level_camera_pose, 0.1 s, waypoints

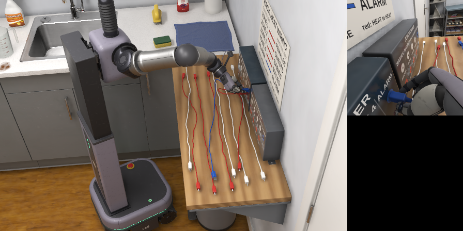R 250 1216 1478, 81 58 10, -1 19 -98, 3, tips 5 31 102, 13 55 106, 5 38 53, -9 37 47. Base. Camera 1328, -4 68 73, 100 5 0
R562804620581558510499519402003t500500500i500500500m500500500r500500500 B500500500

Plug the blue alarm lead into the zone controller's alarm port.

R559801620581558512505513401012t505492502i500503500m500500502r500499504
